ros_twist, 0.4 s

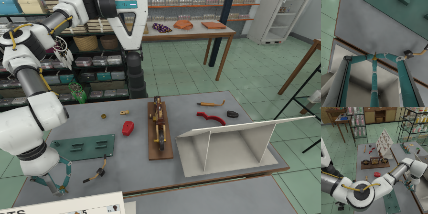R 751 -270 866, 12 -8 -99, 4 100 -7, 8, tips 0 -9 200, 9 6 200, -9 6 200. Base. Camera 961 45 1411, -71 10 -69, 14 99 0

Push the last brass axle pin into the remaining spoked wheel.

twist: {linear: {x: -0.001, y: 0.000, z: 0.036}, angular: {x: 0.00, y: 0.00, z: 0.00}}
gripper: {position: 0.000}
thumb: {thumb_x: 0.000, thumb_y: 0.000, thumb_z: 0.000}
index: {index_x: 0.000, index_y: 0.000, index_z: 0.000}
middle: {middle_x: 0.000, middle_y: 0.000, middle_z: 0.000}
cmd_vel: {linear: {x: 0.000, y: 0.000}, angular: {z: 0.000}}
